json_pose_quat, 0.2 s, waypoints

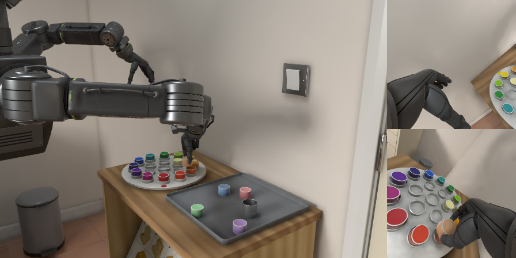R 559 -57 73, -1 -1 -100, 32 95 -1, 18, tips 13 18 105, 13 60 106, 5 37 53, -9 36 47, -18 35 43. L 536 216 303, 0 0 -100, -100 0 0, 81, tips 13 10 103, 18 -89 104, 3 -90 105, -11 -90 102, -24 -88 86. Base. Camera -52 -960 481, 55 79 -27, 82 -58 -1
{"right": {"position": [0.559, -0.057, 0.073], "rotation": [0.002, -0.162, -0.987, 0.003], "gripper": 0.018, "thumb": [0.013, 0.018, 0.105], "index": [0.013, 0.060, 0.106], "middle": [0.005, 0.037, 0.053], "ring": [-0.009, 0.036, 0.047], "little": [-0.018, 0.035, 0.043]}, "left": {"position": [0.536, 0.216, 0.303], "rotation": [0.001, 0.707, -0.707, -0.001], "gripper": 0.081, "thumb": [0.013, 0.010, 0.103], "index": [0.018, -0.089, 0.104], "middle": [0.003, -0.090, 0.105], "ring": [-0.011, -0.090, 0.102], "little": [-0.024, -0.088, 0.086]}, "base": [0.000, 0.000, 0.000]}

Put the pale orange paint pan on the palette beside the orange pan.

{"right": {"position": [0.548, -0.017, 0.059], "rotation": [0.002, -0.131, -0.991, 0.003], "gripper": 0.003, "thumb": [0.014, 0.030, 0.102], "index": [0.014, 0.048, 0.103], "ring": [-0.008, 0.035, 0.048], "little": [-0.018, 0.034, 0.043]}, "left": {"position": [0.535, 0.215, 0.304], "rotation": [0.000, 0.707, -0.707, -0.001]}, "base": [0.001, 0.001, 0.000]}
